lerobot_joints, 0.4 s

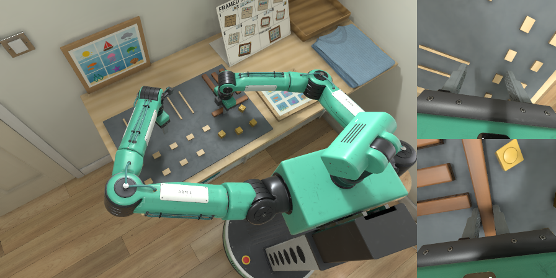R joints 80 -7 -86 69 79 -92 151, 570 176 25, 0 0 -100, -96 -26 0, 23. L joints -34 111 28 106 105 -78 -38, 511 483 129, 0 -1 -100, -89 -45 1, 70. Torso joints 553. Base. Camera -68 481 1188, 40 -15 -91, -29 -96 3
{"right_j1.pos": 80.3, "right_j2.pos": -7.2, "right_j3.pos": -85.7, "right_j4.pos": 69.5, "right_j5.pos": 79.0, "right_j6.pos": -91.8, "right_j7.pos": 150.8, "right_grip.pos": 21, "left_j1.pos": -34.2, "left_j2.pos": 111.2, "left_j3.pos": 28.4, "left_j4.pos": 105.6, "left_j5.pos": 105.5, "left_j6.pos": -78.2, "left_j7.pos": -37.9, "left_grip.pos": 63, "t1.pos": 553.1, "forward.pos": 0.0, "left.pos": 0.0, "turn_left.pos": 0.0}

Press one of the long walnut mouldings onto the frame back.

{"right_j1.pos": 84.1, "right_j2.pos": -3.4, "right_j3.pos": -83.6, "right_j4.pos": 73.0, "right_j5.pos": 82.3, "right_j6.pos": -94.8, "right_j7.pos": 150.7, "right_grip.pos": 12, "left_j1.pos": -35.2, "left_j2.pos": 110.7, "left_j3.pos": 29.9, "left_j4.pos": 105.6, "left_j5.pos": 104.9, "left_j6.pos": -78.8, "left_j7.pos": -37.7, "left_grip.pos": 63, "t1.pos": 553.8, "forward.pos": 0.0, "left.pos": 0.1, "turn_left.pos": 0.0}
